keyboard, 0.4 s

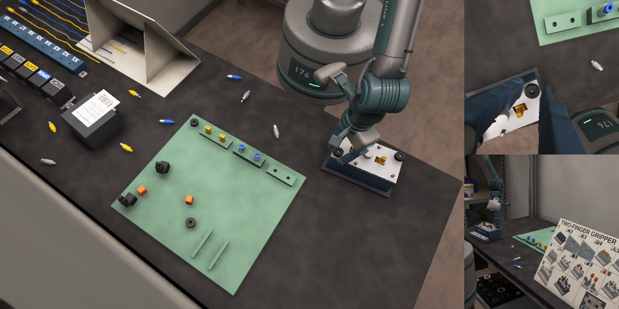R 259 722 427, -6 99 12, -43 -14 89, 33. Base. Camera 810, -1 87 49, 100 1 0

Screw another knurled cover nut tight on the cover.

> a1 f1 s5 q17 x33
